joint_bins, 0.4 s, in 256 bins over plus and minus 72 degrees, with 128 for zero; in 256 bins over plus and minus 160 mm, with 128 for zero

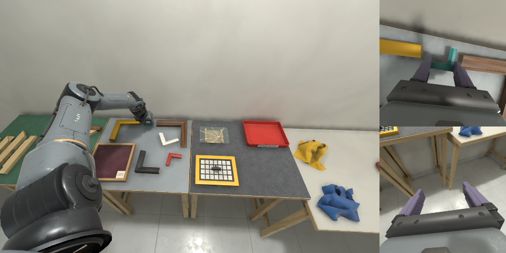R joints 0 66 -60 112 15 -5 -146, 382 -226 40, 68 52 -52, 67 -73 14, 94. L joints 15 86 -62 60 -29 3 -46, 280 836 50, 19 34 -92, 88 -48 0, 55. Torso joints 543. Base. Head 63 49. Camera 196 70 823, 30 59 -75, 89 -45 0

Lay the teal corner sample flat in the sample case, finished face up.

128 128 128 128 128 128 128 255 126 144 126 152 124 119 156 122 128 128 128 128 128 128
